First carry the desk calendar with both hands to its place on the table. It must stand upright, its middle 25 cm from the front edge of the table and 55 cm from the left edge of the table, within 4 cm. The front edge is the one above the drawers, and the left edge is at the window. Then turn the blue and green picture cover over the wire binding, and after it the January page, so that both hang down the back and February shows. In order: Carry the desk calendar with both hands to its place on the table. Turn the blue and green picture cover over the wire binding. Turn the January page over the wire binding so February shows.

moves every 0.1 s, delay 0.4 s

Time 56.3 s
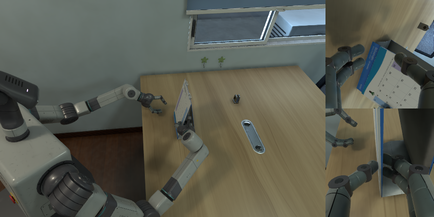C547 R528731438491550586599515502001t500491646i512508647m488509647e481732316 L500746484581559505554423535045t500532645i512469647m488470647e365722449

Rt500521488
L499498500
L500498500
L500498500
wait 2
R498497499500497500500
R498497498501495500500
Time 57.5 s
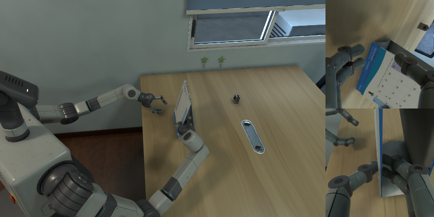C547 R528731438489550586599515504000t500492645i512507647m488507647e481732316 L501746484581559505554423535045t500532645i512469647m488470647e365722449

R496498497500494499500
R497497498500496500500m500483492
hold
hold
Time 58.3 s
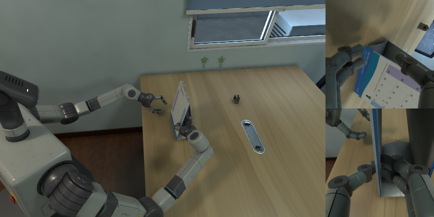C547 R526731437474550583597515521000t500491645i512507647m488506646e484730319 L501746484581559505554423535045t500532645i512469647m488470647e365722449

Rt500499499i500502499m500502499
Rt500499499i500502499m500502499
Rt500498499i500502499m500503499
Rt500491500i500509500m500509500
Rt500486500i500514500m500514500
Rt500490500i500512500
hold
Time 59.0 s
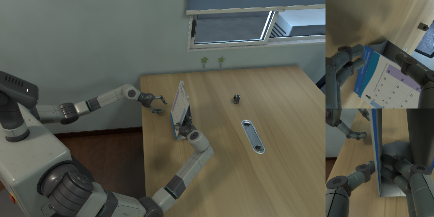C547 R526731437474550583597515522003t500488645i512509647m488508646e484730319 L501746484581559505554423535045t500532645i512469647m488470647e365722449

Ri500505500
hold
R499498495
R501498488
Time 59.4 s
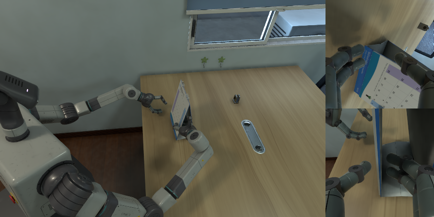C547 R526731437474550583597515522026t500477645i512520646m488519646e484730319 L501746484581559505554423535045t500532645i512469647m488470647e365722449

R502499479m500501500e497503489
R501500470500501500500i500499500e494506482
R495505470501506501500t500496500i500502500m500504500
R486511479503511502500
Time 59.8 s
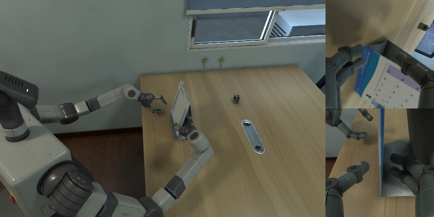C547 R526731436474550583597515521030t500476645i512524646m488523646e484730318 L501746484581559505554423535045t500532645i512469647m488470647e365722449

R478516488505514503500t500494500i500505500m500506500
R474519494505515504500
R475517497505515504500t500495500i500505500m500505500
R480513498504513503500
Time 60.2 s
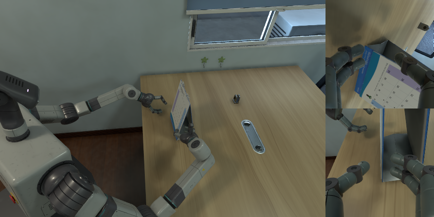C547 R527732425477549584597515518032t500475645i512525646m488524646e481733309 L501746484581559505554423535045t500532645i512469647m488470647e365722449

R485509498503509502500t500497500i500504500m500503500e473510496
R488507499502506501500
R492504499502504501500
Rm500501500
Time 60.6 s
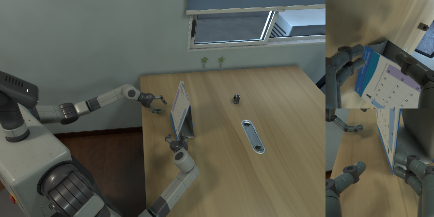C547 R518740422493543590598520498043t500469645i512529646m488530646e464741298 L501746484581559505554423535045t500532645i512469647m488470647e365722449

hold
R499498500
hold
L502500499
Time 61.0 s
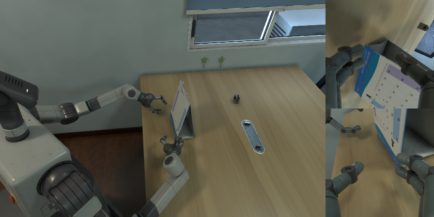C547 R513744421502539592597523488049t500467645i512533646m488532646e455744296 L501746484581559505554423535045t500532645i512469647m488470647e365722449

L510503497500500499500
L516505496
L517506495500501499500
L517506495500501499500
L517506496500501498500
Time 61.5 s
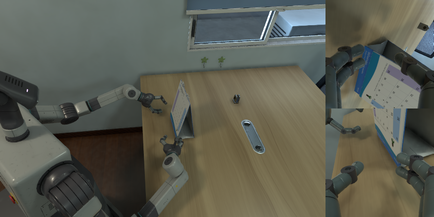C547 R513744421502539592597523488049t500466645i512533646m488533646e455744296 L501746484581559505554423535045t500532645i512469647m488470647e366721449

L513504497
L508502499
L504499500
L502499500
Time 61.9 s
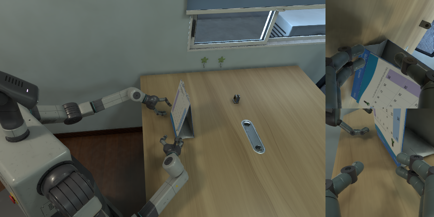C547 R513744421502539592597523488049t500466645i512533646m488533646e455744296 L509749482581558504554423534045t500532645i512469647m488470647e373719446

L501498500
L501498500
hold
hold
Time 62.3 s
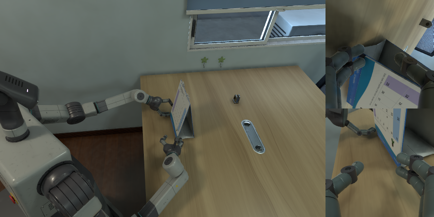C547 R513744421502539592597523488049t500466645i512533646m488533646e455744296 L514751482582557503553422534045t500532645i512469647m488470647e378716445

hold
hold
L499497500
hold
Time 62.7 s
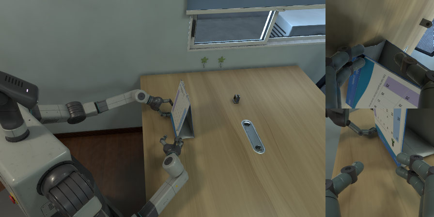C547 R513744421502539592597523488049t500466645i512533646m488533646e455744296 L515751482582557503553422534045t500532645i512469647m488469647e379715444

hold
L499497499
hold
L499497500
L499497500
hold
L498497499
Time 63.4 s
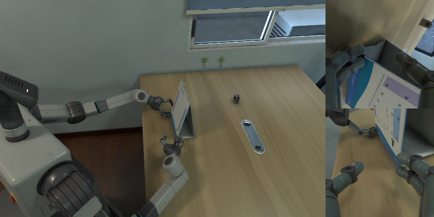C547 R513744421502539592597523488049t500466645i512533646m488533646e455744296 L515751482582557503553422534046t500532645i512469647m488469647e379715444

L499497500
L499497500
hold
L498497499
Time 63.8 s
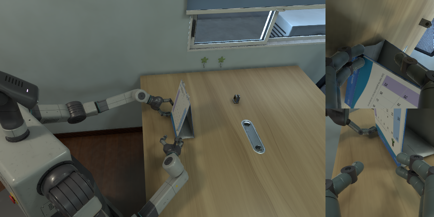C547 R513744421502539592597523488049t500466645i512533646m488533646e455744296 L515750482582557503553422534046t500532645i512469647m488468647e379714444

hold
L499497500
L498498499m500502499
L498498499m500503499
hold
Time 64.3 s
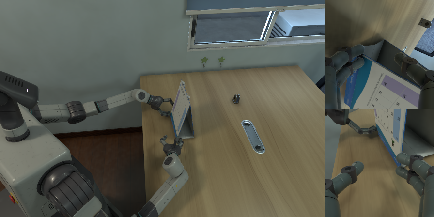C547 R513744421502539592597523488049t500466645i512533646m488533646e455744296 L515750482582557503553422534046t500532645i512469647m488468647e379714445

hold
Lm500503500
hold
hold
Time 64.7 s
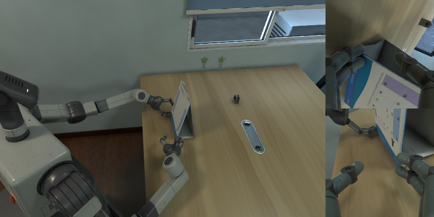C547 R513744421502539592597523488049t500466645i512533646m488533646e455744296 L515750482582557503553422534046t500532645i512469647m488468646e379714445

hold
L498497500
Lm500504499
L497497500
L496497500500500501500
L496496501500500502500
L496495501500500504500
L496496500499500505500
L496496500498500506500
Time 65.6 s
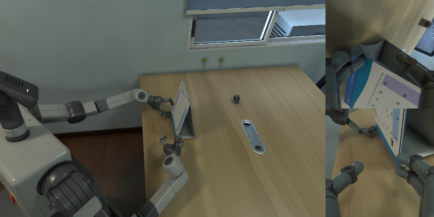C547 R513744421502539592597523488049t500466645i512533646m488533646e455744296 L515750482582557503553422534046t500532645i512469647m488468647e379714445

L496495501498500507500
L496495501499500506500
L495495501499500506500
L495496500499500505500m500503500
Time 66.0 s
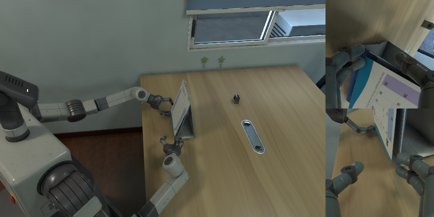C547 R513744421502539592597523488049t500466645i512533646m488533646e455744296 L514749483579561503557425534045t500532645i512469647m488469646e379713446

L496495501499500504500m500502500
L496496500499500504500
L496496500500500503500
L497497499500500502500
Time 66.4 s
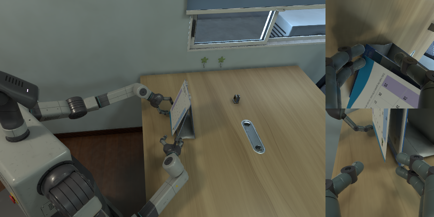C547 R513744421502539592597523488049t500466645i512533646m488533646e455744296 L512748483572569502564432536045t500532645i512469647m488470646e381707448

Lm500499500
Lm500498500
hold
R500498500t500502500i500498500m500498500 L498498500
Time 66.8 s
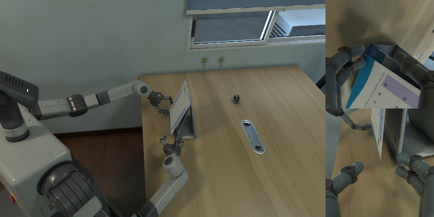C547 R513744421502539592597523488049t500466645i512533646m488533646e455744296 L511748484569572501567435536044t500532645i512469647m488471646e382706449

R505495500498498499500t500505500i500493500m500495500 L494498500500499498500m500499500
R511492501496497498500i500490500 L488497499501498495500
R519488503495495496500t500505500i500495500m500495500 L481497498502497492500
R526484504493493495500t500505500i500495500m500495500 L477496497502496491500
R524479508493494496500t500505500m500495500 L478496496501496491500
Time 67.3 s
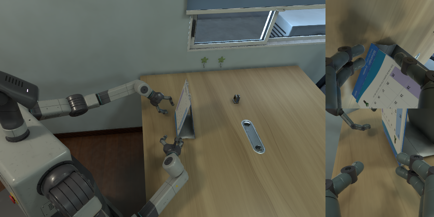C547 R513744421502539592597523488049t500467645i512533646m488532646e455744296 L511748484568573501568436536045t500532645i512469647m488470646e383705449

R520475513495496497500t500502500i500498500m500499500 L482496496501497492500
R512477519t500509497i500492498m500493498e523489526 L487497497501498495500
R507479524499499499500t500502500i500499500m500499500e516492529 L490497498501498496500
R501489524t500508498i500495499m500494499
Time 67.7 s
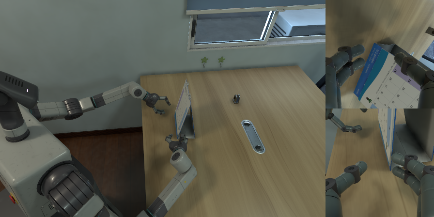C547 R523739423497547588598517495035t500474645i512525646m488526646e471738301 L504746483576565507558428538045t500532645i512469647m488469646e367718451

R499496521500500500500t500496502i500503501m500501501 L497498499
R499501515
R499500512
hold
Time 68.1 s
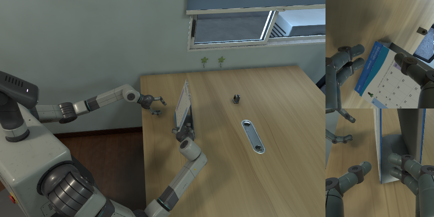C547 R528731430495550586599515497024t500480644i512520645m488521645e477735309 L499746482580559510552424538045t500532645i512469647m488469646e362722450

R498498502m500501500 L498498500
Rt500503500i500498500m500498500
Rt500506500i500496500m500496500
Ri500495500
